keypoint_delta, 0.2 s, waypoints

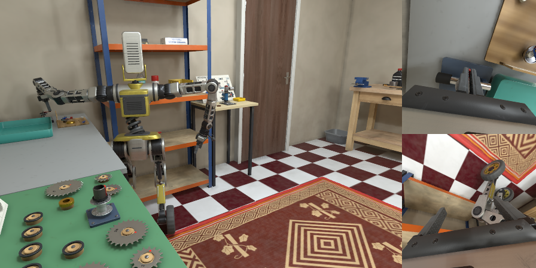R -34 642 1807, -33 94 10, -28 0 -96, 110. L -1154 336 1903, 15 98 9, 55 0 -83, 5. Base. Camera 1244, 0 28 96, 100 2 0

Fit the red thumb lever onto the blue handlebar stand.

L500504500497500504503500496 B500500500
